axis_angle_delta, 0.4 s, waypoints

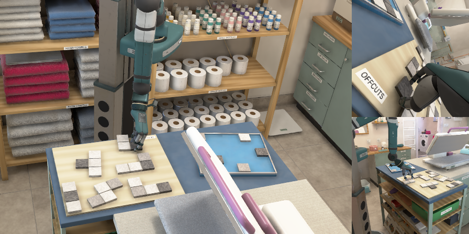R 212 -404 884, -23 -23 -94, 70 -71 0, 24, tips 17 21 124, 15 76 125, 6 45 63. Base. Camera 907 -1768 2099, -30 77 -57, 90 42 10

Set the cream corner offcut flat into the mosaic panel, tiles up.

position: -0.2 0.9 0.0; rotation: -0.53 0.45 0.72 17.9; gripper: 0.9; thumb: 0.2 2.6 -0.8; index: 0.4 -2.8 -0.8; middle: 0.0 -0.1 0.1
base: 0.0 0.0 0.0
